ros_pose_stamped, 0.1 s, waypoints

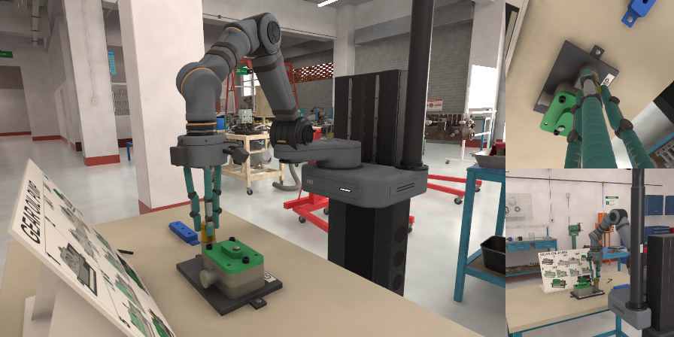R 539 38 893, 0 0 -100, -28 -96 0, 30. Base. Camera 815 610 1139, -56 -80 -19, -81 58 -3
pose: {position: {x: 0.5395, y: 0.0375, z: 0.8934}, orientation: {x: -0.990, y: 0.143, z: 0.000, w: 0.001}}
gripper: {position: 0.0298}
base: {forward: 0.0000, left: 0.0000, turn_left: 0.000}

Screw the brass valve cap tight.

pose: {position: {x: 0.5400, y: 0.0376, z: 0.8941}, orientation: {x: -0.984, y: 0.180, z: 0.000, w: 0.001}}
gripper: {position: 0.0440}
base: {forward: 0.0000, left: -0.0001, turn_left: 0.000}
